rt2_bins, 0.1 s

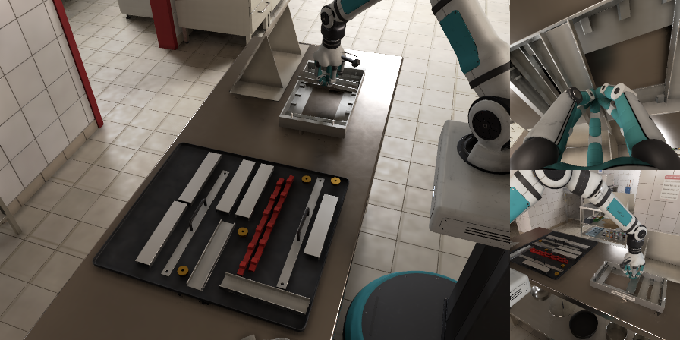R 539 -420 73, 6 -9 -99, 95 31 3, 3, tips 0 -8 146, 12 -3 145, 8 9 146, -5 7 147, -10 -3 147. Base. Camera 278 907 933, 27 -67 -69, -94 -34 -4

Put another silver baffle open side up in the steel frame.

0 129 129 127 127 129 128 255 128 128 128 128 128 128 128 128 128 128 128 128 128 128 128 128 128 128
